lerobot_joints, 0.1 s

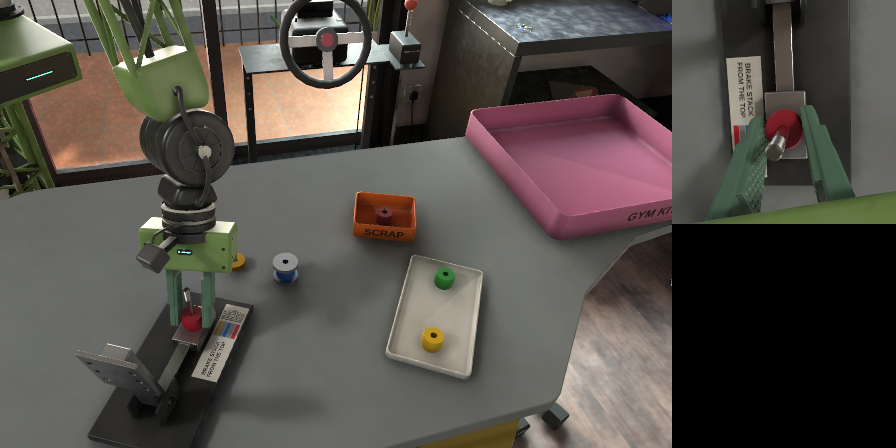R joints -4 47 114 -73 20 -54, 844 -18 38, 24 -31 -92, -78 -62 0, 29. Torso joints 723. Base. Camera 1238 -236 613, -45 59 -67, 76 64 5
{"j1.pos": -4.4, "j2.pos": 46.9, "j3.pos": 114.1, "j4.pos": -73.2, "j5.pos": 19.8, "j6.pos": -54.0, "grip.pos": 28, "t1.pos": 723.0, "forward.pos": 0.0, "left.pos": 0.0, "turn_left.pos": 0.0}

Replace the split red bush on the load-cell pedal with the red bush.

{"j1.pos": -4.5, "j2.pos": 46.9, "j3.pos": 114.3, "j4.pos": -75.3, "j5.pos": 19.9, "j6.pos": -51.7, "grip.pos": 38, "t1.pos": 722.8, "forward.pos": 0.0, "left.pos": 0.0, "turn_left.pos": 0.0}
